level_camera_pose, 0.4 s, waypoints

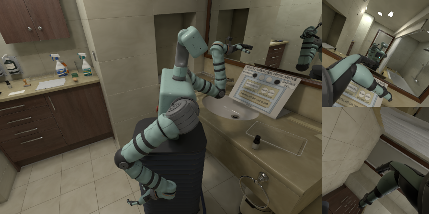R -187 842 528, -68 34 65, -63 18 -76, 81, tips 13 -10 103, 18 89 104, 3 90 105. L 538 228 1044, 84 22 -50, -53 11 -84, 81, tips 13 10 103, 18 -89 104, 3 -89 105. Base. Camera 1028, -3 50 87, 100 6 0
R453711382432534565437518424081t500500500i500500500m500500500 L634557511584522450447511416081t500500500i500500500m500500500 B500500500

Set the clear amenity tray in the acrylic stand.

R453710382432534565437518424081 L634557512584522450447511416081 B497494483
